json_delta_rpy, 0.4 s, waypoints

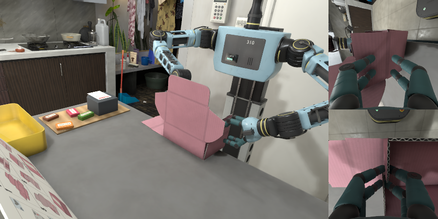R 444 -108 862, 10 5 -99, 4 100 5, 0, tips 18 -1 128, 19 12 128, -19 6 127, -19 -6 127. L 461 151 934, -5 -85 -53, 3 53 -85, 34, tips 19 25 131, 19 -25 131, -19 -25 131, -19 25 131. Base. Camera 1186 432 1334, -71 -58 -40, -66 75 8

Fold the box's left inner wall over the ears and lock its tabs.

{"right": {"position": {"x": -0.4, "y": -0.6, "z": -4.7}, "rotation": {"roll": 0.0, "pitch": 0.4, "yaw": 0.0}, "thumb": {"thumb_x": 0.0, "thumb_y": 16.1, "thumb_z": -10.4}, "index": {"index_x": 0.0, "index_y": -25.9, "index_z": -15.0}, "middle": {"middle_x": 0.0, "middle_y": -23.9, "middle_z": -15.9}, "ring": {"ring_x": 0.0, "ring_y": 24.0, "ring_z": -15.1}}, "left": {"position": {"x": -1.9, "y": -38.6, "z": -23.8}, "rotation": {"roll": 21.7, "pitch": -1.0, "yaw": -0.2}, "thumb": {"thumb_x": 0.0, "thumb_y": 0.2, "thumb_z": 0.0}, "index": {"index_x": 0.0, "index_y": -0.3, "index_z": 0.1}, "middle": {"middle_x": 0.0, "middle_y": -0.6, "middle_z": -0.3}, "ring": {"ring_x": 0.0, "ring_y": 0.0, "ring_z": -0.3}}, "base": {"forward": -0.1, "left": 0.0, "turn_left": 0.0}}
